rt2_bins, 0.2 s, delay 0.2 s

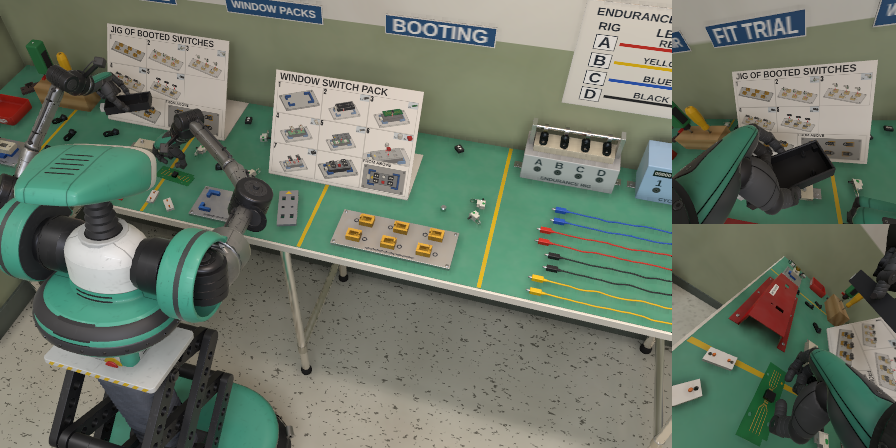R 568 166 37, 1 -1 -100, 15 99 -1, 16, tips 17 25 106, 17 68 108, 6 43 74, -10 40 66, -21 39 60. L 631 302 204, 19 -43 -88, -91 -42 0, 31, tips 15 -15 124, 15 -77 125, 6 -45 63, -10 -43 56, -22 -42 51. Base. Camera -594 -790 1338, 62 24 -75, 31 -95 -6

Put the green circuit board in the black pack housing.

0 127 127 121 128 128 129 213 128 128 128 128 128 128 128 128 128 128 128 128 128 128 128 128 128 128 128 128 128 212 128 128 128 128 128 128 128 128 128 128 128 128 128 128 128 128 128 128
